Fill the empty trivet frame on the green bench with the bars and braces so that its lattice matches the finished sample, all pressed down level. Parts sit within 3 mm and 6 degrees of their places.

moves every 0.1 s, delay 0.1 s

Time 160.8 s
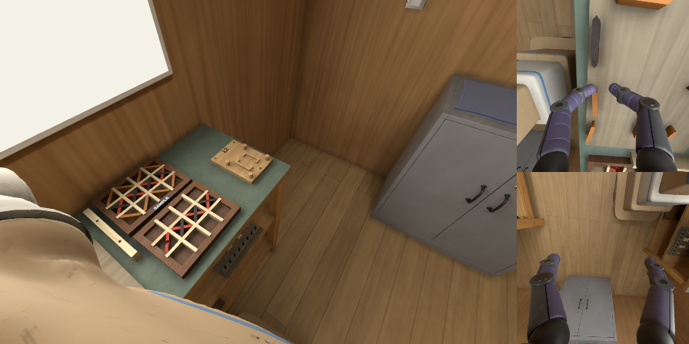C549 R613588234500600500414500552126t500426646i500574647e616492185 L396660231502600499412502548018t500517646i500482647e374566274 E531549

L487502468501507501500
L491502475500506501500
L494501484e503507489
L496501491500502501500
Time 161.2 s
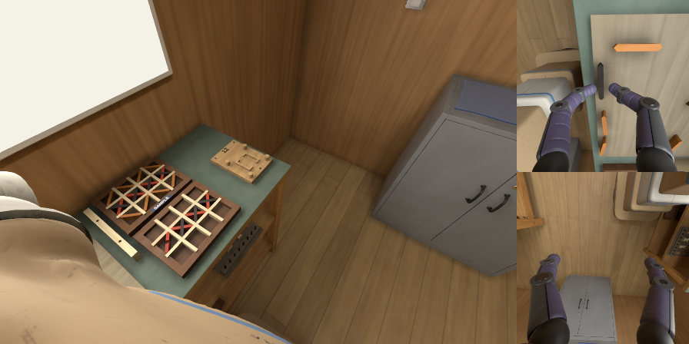C549 R613588234500600500414500552126t500426646i500574647e616492186 L392661220501600500417501555018t500517646i500482647e375569265 E531549

hold
L499499499
hold
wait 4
L500499501
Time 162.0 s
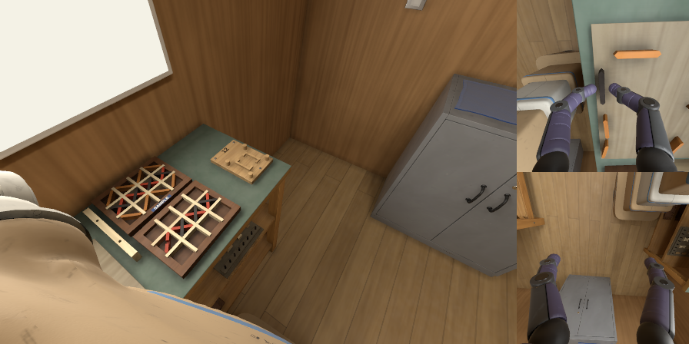C549 R613588234500600500414500552126t500426646i500574647e616492185 L391661219500600500417500556018t500517646i500482647e375570264 E531549

hold
hold
hold
L500503500
L500506500
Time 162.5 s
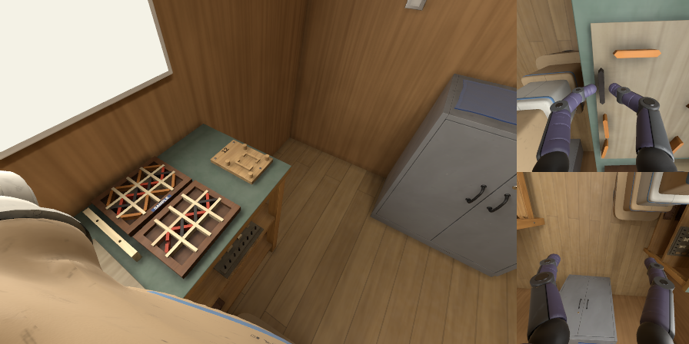C549 R613588234500600500414500552126t500426646i500574647e616492185 L391661219500600500417500556018t500517646i500482647e375570264 E531549

L501509500
L501509499t500495500i500506499
L500507500
L500504500t500495500i500506500
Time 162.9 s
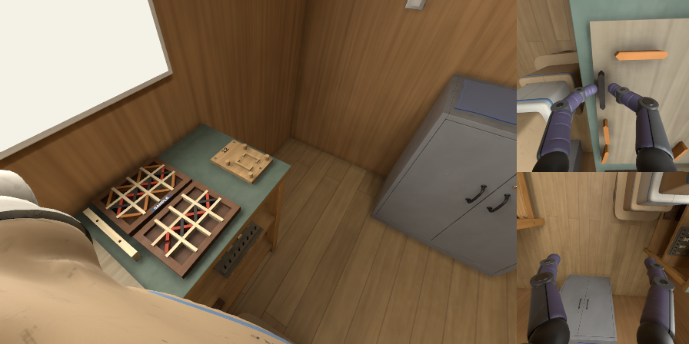C549 R613588234500600500414500552126t500426646i500574647e616492185 L391665219500600500417500556011t500514646i500486647e376572264 E531549

Lt500495500i500505500
L500500500t500497500i500499500
Lt500490495i500517492
L500499500t500479488i500532480
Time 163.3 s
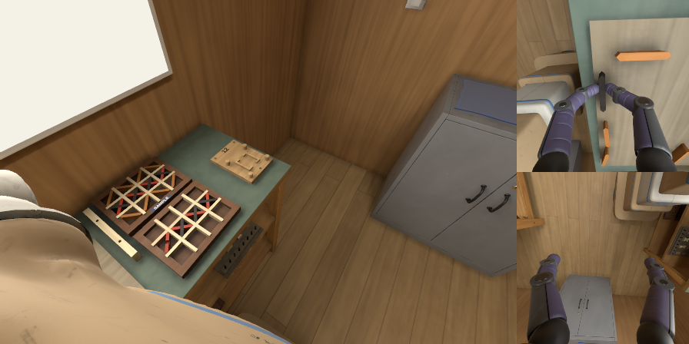C549 R613588234500600500414500552126t500426646i500574647e616492185 L391666219500600500417500556006t500510646i500488647e376572264 E531549

L500496500t500472481i500542469
L500492500t500473483i500541471
L500487501t500473483
L502484504500501500500
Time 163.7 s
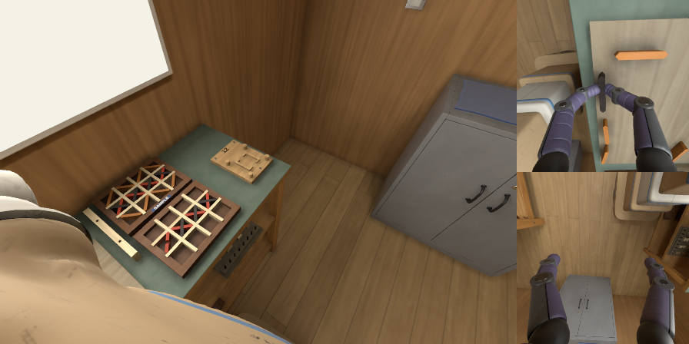C549 R613588234500600500414500552126t500426646i500574647e616492185 L391663219500600500417500556003t500509645i500489646e375570264 E531549

L504485510500503500500
L506488517499504500500
L510493528499506500500
L514496538499508499500
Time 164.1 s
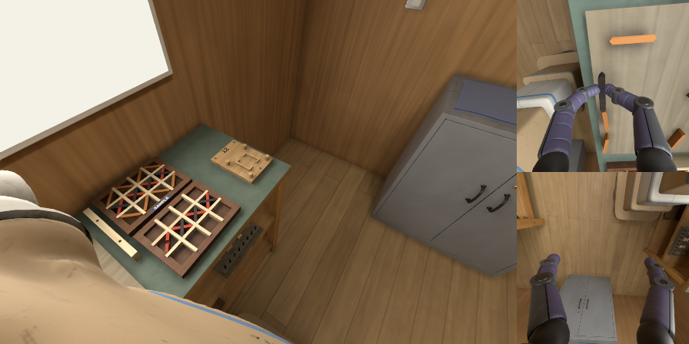C549 R613588234500600500414500552126t500426646i500574647e616492185 L394658227500600499421500561003t500509645i500489646e374567271 E531549

L516498544499509499500
L517499548499510500500
L518499549499511500500
L518499548499511500500
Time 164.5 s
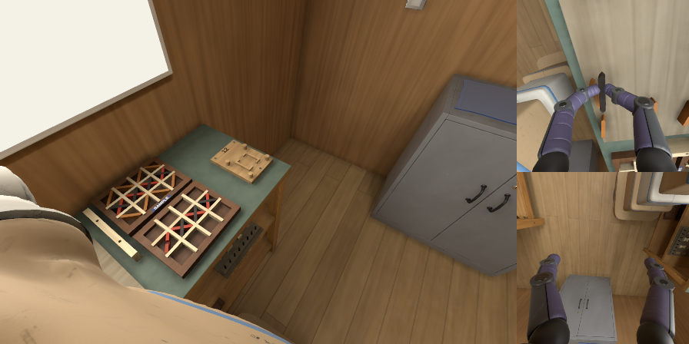C549 R613588234500600500414500552126t500426646i500574647e616492185 L401658247499600497431502572003t500509645i500489646e375560287 E531549

L518499549499510500500
L518499548499510500500
L518499548498510500500
L517499546498510500500
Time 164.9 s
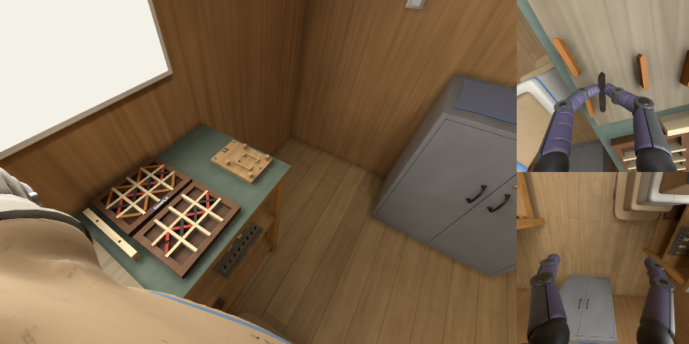C549 R613588234500600500414500552126t500426646i500574647e616491185 L409658268499600496443503582003t500509645i500489646e378550301 E531549

L517499547498511500500
L516499546498511500500
L516499547498511501500
L516499547498511502500
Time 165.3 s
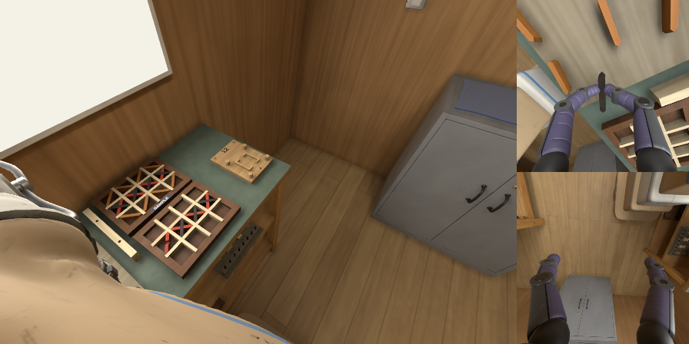C549 R613588234500600500414500552126t500426646i500574647e616491185 L417658289498600495457504590003t500509645i500489646e380546306 E531549

L516499547498510502500
L516499546499510501500
L515500543499510501500
L514501539499509501500
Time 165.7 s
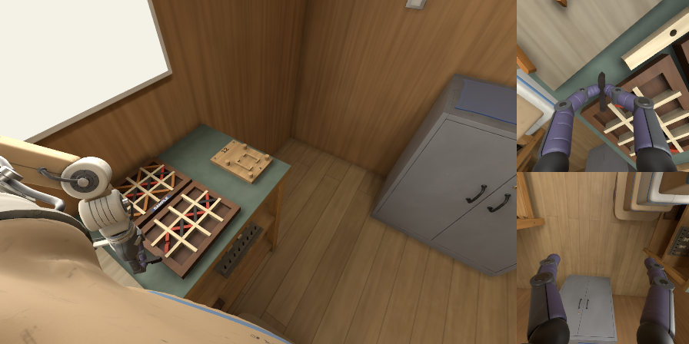C549 R613588234500600500414500552126t500426646i500574647e616491184 L424658310496600494470505595003t500509645i500489646e384554309 E531549

L512501531499508501500
L509501524500506501500
L506502515500504501500
L503501508
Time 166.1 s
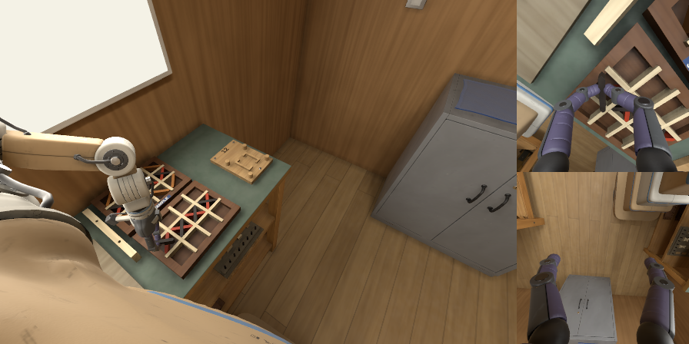C549 R613588234500600500414500552126t500426646i500574647e616491184 L428659321494600493479506598003t500509645i500489646e389561312 E531549

L501500503
hold
hold
hold
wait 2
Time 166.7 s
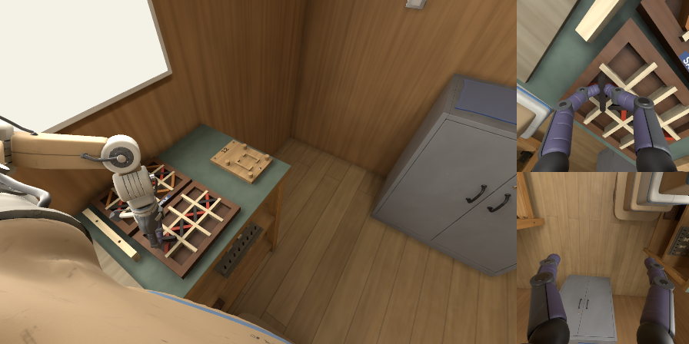C549 R613588234500600500414500552126t500426646i500574647e616491184 L428659322494600493479506598003t500509645i500489646e389562312 E531549

hold
L500498498
hold
L499499498
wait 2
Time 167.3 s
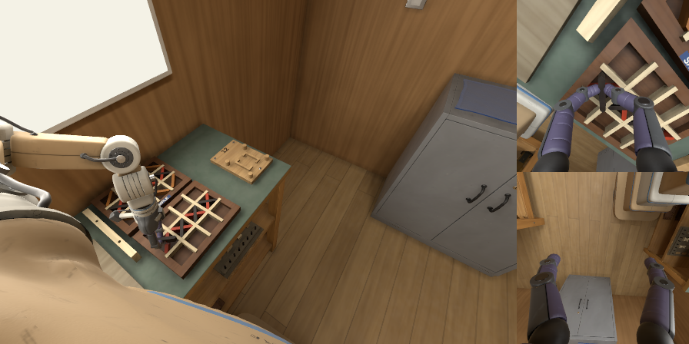C549 R613588234500600500414500552126t500426646i500574647e616491184 L428659322494600493480506598003t500509645i500489646e389562312 E531549

L500501499
L501503499501500501500
L501504499
L501503499
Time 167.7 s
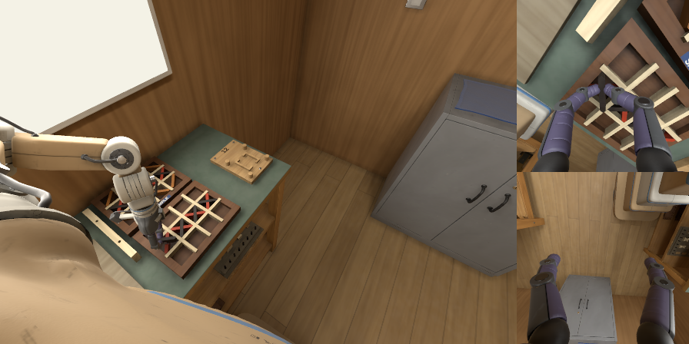C549 R613588234500600500414500552126t500426646i500574647e616491184 L428660322493600494479505598003t500509645i500489646e390563312 E531549

L501502499
L502501500
L502502499500500498500t500474484i500541470
L500502499501500496500
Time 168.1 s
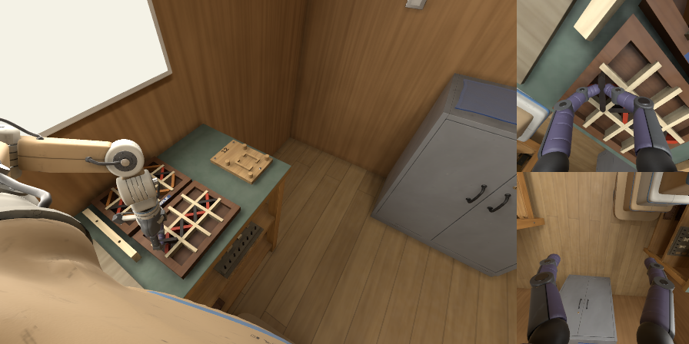C549 R613588234500600500414500552126t500426646i500574647e616491184 L429662322493600494479505598003t500509645i500489646e390564312 E531549

L499503499501500495500
L498503499501500495500
L498502499501500495500
L498501498501500496500
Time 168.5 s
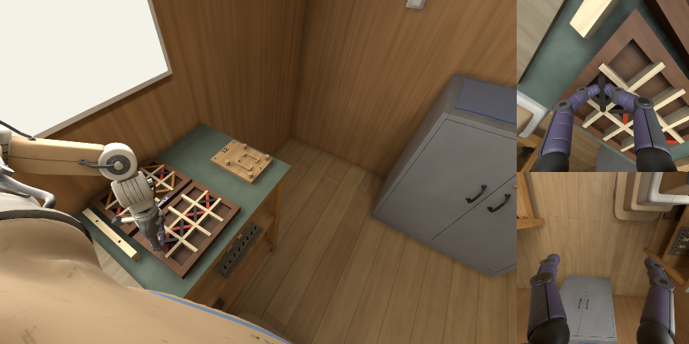C549 R613588234500600500414500552126t500426646i500574647e616491184 L429664322500600495480505598003t500509645i500489646e387561311 E531549

L499501499
L499500499
hold
hold
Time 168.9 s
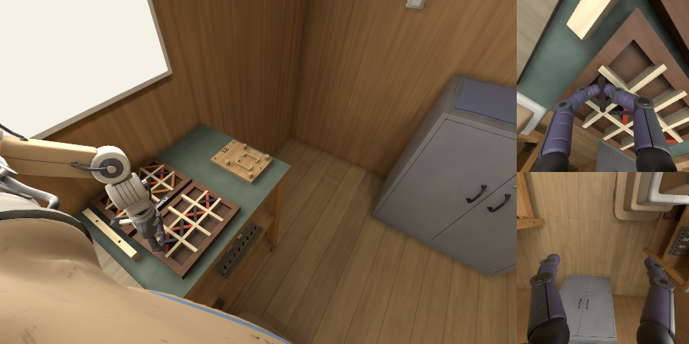C549 R613588234500600500414500552126t500426646i500574647e616491184 L428664322503600495480505598003t500509645i500489646e387560310 E531549

hold
L500499498t500486493i500524488
Lt500499500i500501500
Lt500502500i500498500
L500498498t500503500i500497500
L500497498
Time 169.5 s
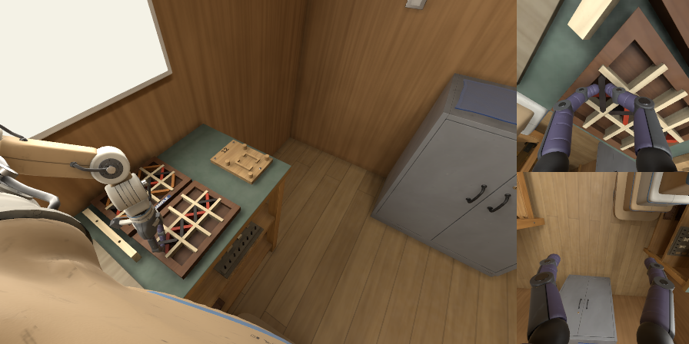C549 R613588234500600500414500552126t500426646i500574647e616491184 L428664322503600495480505598008t500511645i500487646e387560310 E531549

L499496499t500499500i500501500
L500494499t500501500i500499500
L501491499
L503491496501500501500t500503500i500498500
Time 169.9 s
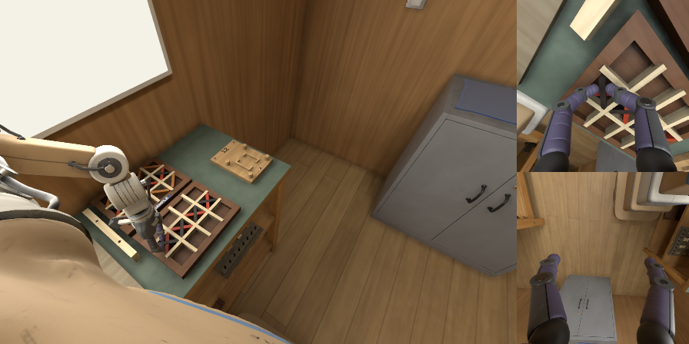C549 R613588234500600500414500552126t500426646i500574647e616491184 L428663322503600495480505598010t500513645i500486646e386558310 E531549

L506494493502500501500t500503500i500498500
L508498491503500502500t500503500
L507500491503500502500
L505502493t500501501
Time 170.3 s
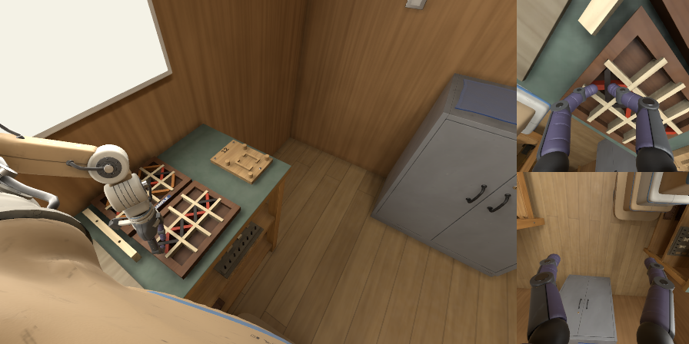C549 R613588234500600500414500552126t500426646i500574647e616491184 L431661319501600499480502598016t500516645i500484646e387560310 E531549

L503504496501500501500t500501501
L501504498i500499500
L500503499
hold
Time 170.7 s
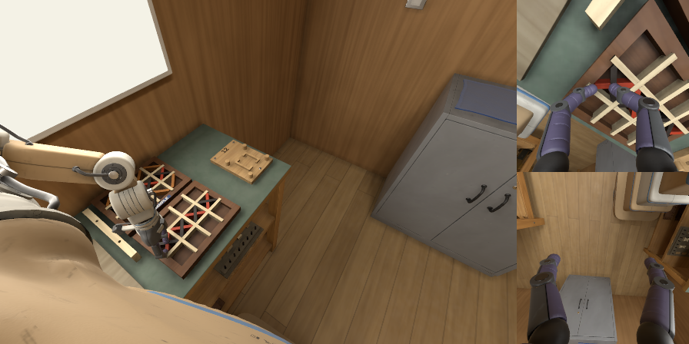C549 R613588234500600500414500552126t500426646i500574647e616491184 L432663318500600500480500598017t500517646i500484646e387562310 E531549

hold
hold
L500498499i500500501
L499496498t500502501
L494493497500498500500t500501500
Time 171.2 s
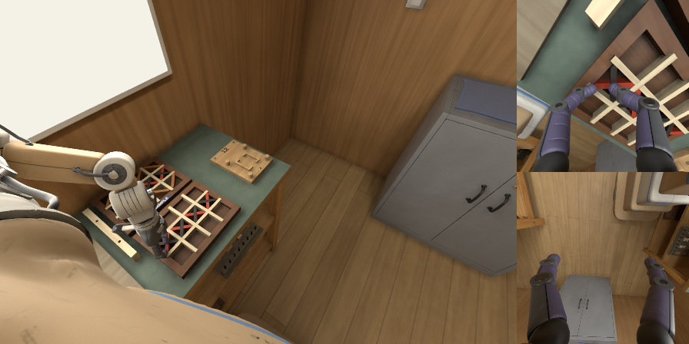C549 R613588234500600500414500552126t500426646i500574647e616491184 L432662318500600500480500598018t500518646i500483647e387562310 E531549

L487490493500496500500
L478489488500494500500
L469490483500491499500
L463494481500489499500t500499500
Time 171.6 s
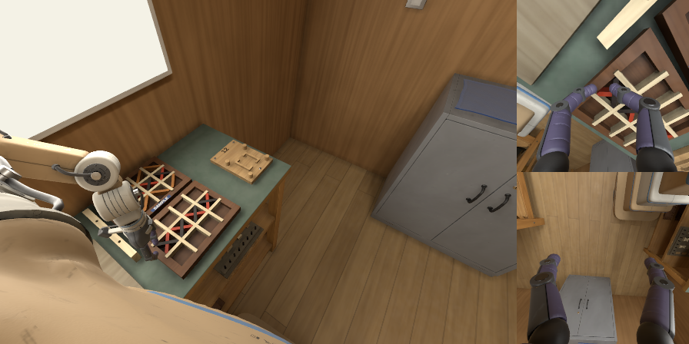C549 R613588234500600500414500552126t500426646i500574647e616491184 L423659314500600500471500596018t500518646i500483647e383551308 E531549

L457497479500488500500
L457498478500487500500
L457498478500487500500
L456501478501487500500
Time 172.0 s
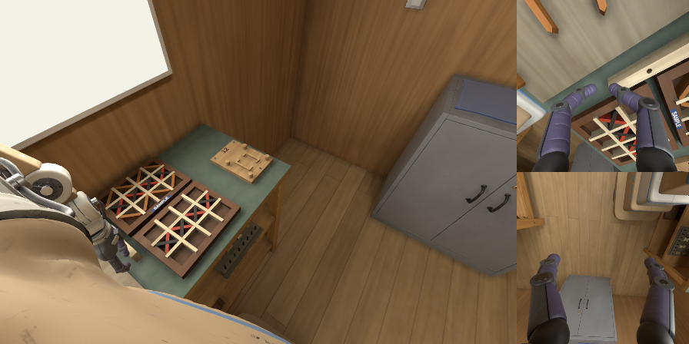C549 R613588234500600500414500552126t500426646i500574647e616492185 L405658304499600500453500588018t500517646i500483647e380537306 E531549

L457503478501487499500
L460503479501488499500
L463502481500489500500
L470502484500491500500
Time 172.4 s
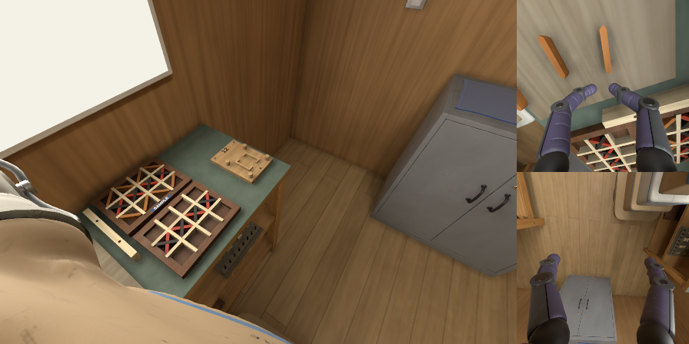C549 R613588234500600500414500552126t500426646i500574647e616492185 L387660296500600500438500579017t500517646i500483647e380535306 E531549

L478501487500493500500
L485501491500495500500
L492500495
L497500497501499500500
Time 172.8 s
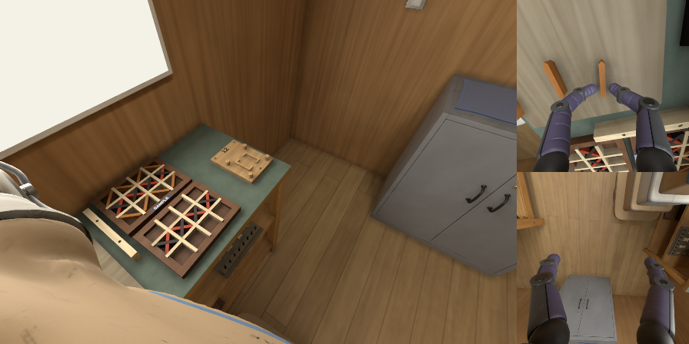C549 R613588234500600500414500552126t500426646i500574647e616491185 L380661292500600500432500574017t500517646i500483647e380536305 E531549

L499499498
hold
hold
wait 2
L501502499
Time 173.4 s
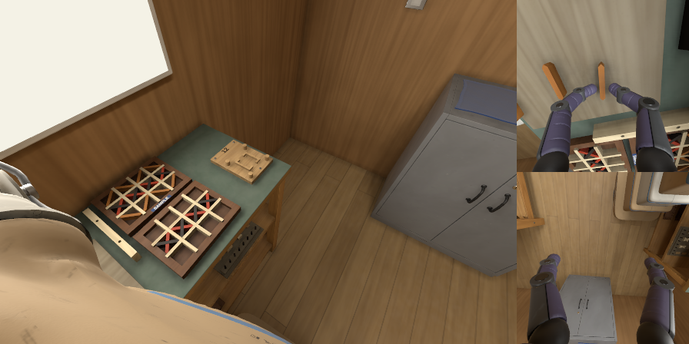C549 R613588234500600500414500552126t500426646i500574647e616491185 L380661292500600500432500573017t500517646i500483647e380536305 E531549

L501506499
L500509499
L500509499t500495500i500506500
L500506499
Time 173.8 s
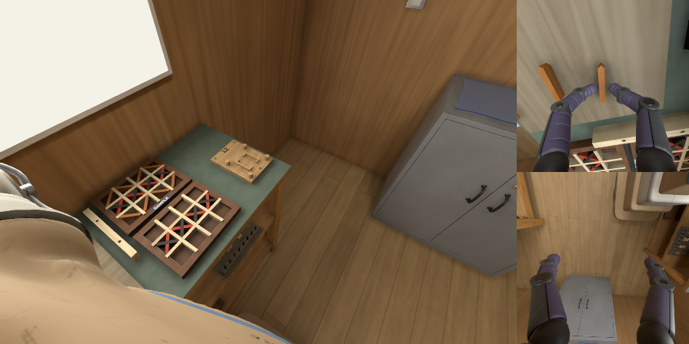C549 R613588234500600500414500552126t500426646i500574647e616491185 L380665292500600500432500573015t500516646i500484647e379540304 E531549

L500503499t500495500i500506500
L500501499t500495500i500506499
Lt500495498i500509496
Lt500484492i500526486
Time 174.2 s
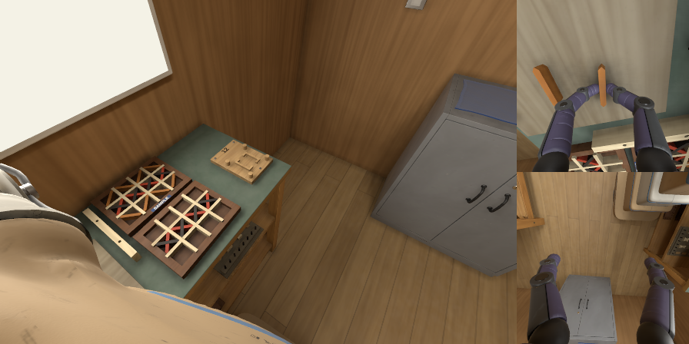C549 R613588234500600500414500552126t500426646i500574647e616491185 L380666292500600500432500573006t500511647i500489647e379541304 E531549

Lt500474484i500539474
L500495498t500471481i500542469
L500491498
L501487500
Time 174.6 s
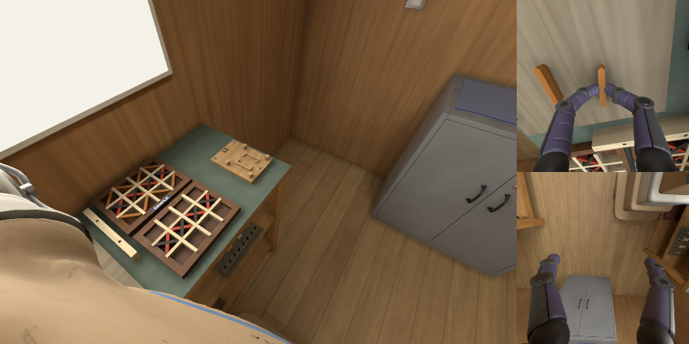C549 R613588234500600500414500552126t500426646i500574647e616491185 L380664292500600501432500573003t500509645i500490646e379539304 E531549

L502484502t500473483
L507484507500502500500
L512487513499503500500e501484500
L519489522499505500500
